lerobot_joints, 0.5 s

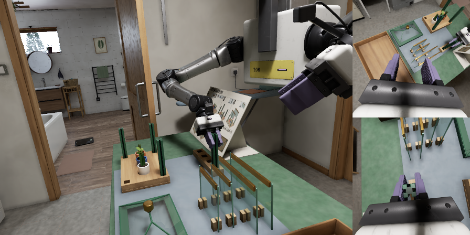R joints 69 34 -102 122 -134 37 22, 383 20 140, 14 69 -71, 98 -20 0, 20. L joints -14 121 -6 116 -9 23 -78, 475 373 362, 50 -59 -64, -77 -64 -1, 53. Torso joints 421. Camera 827 622 450, -43 -87 -26, -88 46 -9
{"right_j1.pos": 68.6, "right_j2.pos": 34.0, "right_j3.pos": -101.8, "right_j4.pos": 121.6, "right_j5.pos": -134.0, "right_j6.pos": 36.8, "right_j7.pos": 22.5, "right_grip.pos": 21, "left_j1.pos": -14.4, "left_j2.pos": 120.7, "left_j3.pos": -6.2, "left_j4.pos": 116.4, "left_j5.pos": -8.6, "left_j6.pos": 23.3, "left_j7.pos": -77.7, "left_grip.pos": 56, "t1.pos": 421.0}

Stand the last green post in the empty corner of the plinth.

{"right_j1.pos": 73.2, "right_j2.pos": 34.3, "right_j3.pos": -99.5, "right_j4.pos": 124.3, "right_j5.pos": -130.3, "right_j6.pos": 40.3, "right_j7.pos": 26.1, "right_grip.pos": 0, "left_j1.pos": -14.4, "left_j2.pos": 120.7, "left_j3.pos": -6.2, "left_j4.pos": 116.3, "left_j5.pos": -8.6, "left_j6.pos": 23.3, "left_j7.pos": -77.7, "left_grip.pos": 56, "t1.pos": 421.1}
